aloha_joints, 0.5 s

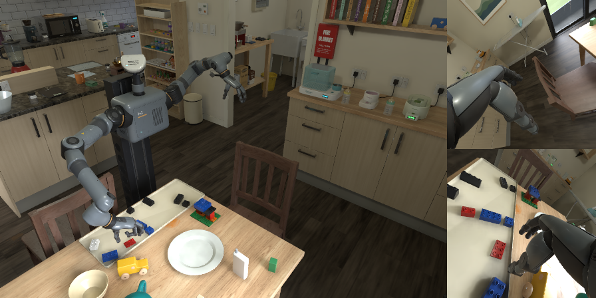R joints 50 83 -65 68 138 -68 -88, 532 -487 83, 0 1 -100, 35 94 1, 73, tips 17 2 123, 28 91 124, 6 92 124, -13 40 67. L joints 97 125 -70 115 -80 78 -151, 432 378 432, 1 0 -100, -97 -26 -1, 96, tips 17 13 122, 29 -106 123, 6 -107 125, -18 -107 121. Torso joints 609. Base. Camera 1450 -943 1106, -54 66 -52, 77 64 0
[1.687, 2.189, -1.223, 2.014, -1.404, 1.360, -2.630, 1.00, 0.017, 0.013, 0.122, 0.029, -0.106, 0.123, 0.006, -0.107, 0.125, -0.018, -0.107, 0.121, 0.868, 1.455, -1.133, 1.190, 2.400, -1.187, -1.543, 0.76, 0.017, 0.002, 0.123, 0.028, 0.091, 0.124, 0.006, 0.092, 0.124, -0.013, 0.040, 0.067, 0.609, 0.000, 0.000, 0.000]

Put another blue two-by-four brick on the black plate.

[1.687, 2.189, -1.222, 2.013, -1.404, 1.362, -2.631, 1.00, 0.017, 0.013, 0.122, 0.029, -0.106, 0.123, 0.006, -0.107, 0.125, -0.018, -0.107, 0.121, 0.833, 1.384, -1.134, 0.843, 2.462, -1.322, -1.715, 0.75, 0.017, 0.001, 0.123, 0.028, 0.091, 0.124, 0.006, 0.091, 0.124, -0.013, 0.040, 0.067, 0.608, 0.000, 0.000, 0.000]
